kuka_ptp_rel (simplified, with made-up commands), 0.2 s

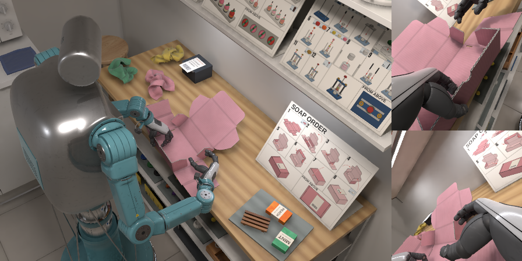R joints -4 18 0 89 107 -49 -8, 422 -155 890, 6 99 -11, 100 -6 -5, 62, tips 15 9 125, 21 85 126, 4 86 125. L joints 10 13 -40 114 4 -83 21, 353 53 823, -15 4 -99, -91 39 15, 30, tips 16 -31 125, 20 -68 126, 4 -85 125. Torso joints 362. Base. Camera -255 -1020 2170, 42 56 -72, 81 -58 2

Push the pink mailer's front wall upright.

R: PTP_REL {A1 0.09, A2 -0.01, A3 -0.01, A4 -0.15, A5 0.02, A6 -0.04, A7 -0.03}
R: GRIP(62.0)
L: PTP_REL {A1 0.72, A2 -0.46, A3 0.28, A4 -1.08, A5 0.86, A6 -0.23, A7 -0.35}
L: GRIP(10.4)
L: SET_thumb({thumb_x -2.0, thumb_y 19.2, thumb_z 6.4})
L: SET_index({index_x 1.1, index_y -17.8, index_z 4.4})
L: SET_middle({middle_x -0.6, middle_y -15.5, middle_z 2.8})
